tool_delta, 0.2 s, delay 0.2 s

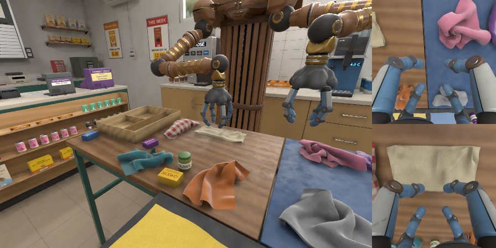R 154 302 815, 0 100 1, 21 1 -98, 66, tips 0 -43 179, 42 0 179, 0 43 179, -42 0 179. L 422 202 580, 0 100 0, 98 0 19, 70, tips 0 45 179, 45 0 179, 0 -45 179, -44 0 179. Base. Camera 391, -1 36 93, 100 2 0

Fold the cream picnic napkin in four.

R500500505499500500499i500500500m500500500r500500500 L500500500500500500499t500500500i500500500m500500500r500500500 B500500500
